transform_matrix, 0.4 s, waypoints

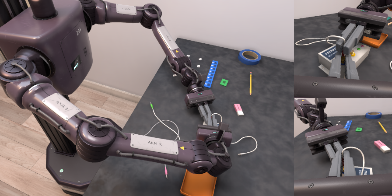R 667 -58 72, -6 98 -21, 100 6 0, 4. L 663 -49 45, 47 -86 -22, -88 -48 0, 8. Camera 546 -588 706, -16 66 -73, 97 23 0
right matrix: -0.012 0.998 -0.059 0.667 0.213 0.060 0.975 -0.058 0.977 -0.001 -0.213 0.072; gripper: 0.004
left matrix: 0.108 -0.878 0.466 0.663 -0.195 -0.478 -0.856 -0.049 0.975 0.002 -0.223 0.045; gripper: 0.008

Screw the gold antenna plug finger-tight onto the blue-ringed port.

right matrix: -0.013 0.998 -0.057 0.668 0.211 0.058 0.976 -0.058 0.977 0.001 -0.212 0.071; gripper: 0.001
left matrix: 0.008 -0.999 0.044 0.667 -0.228 -0.045 -0.973 -0.049 0.974 -0.003 -0.228 0.044; gripper: 0.000
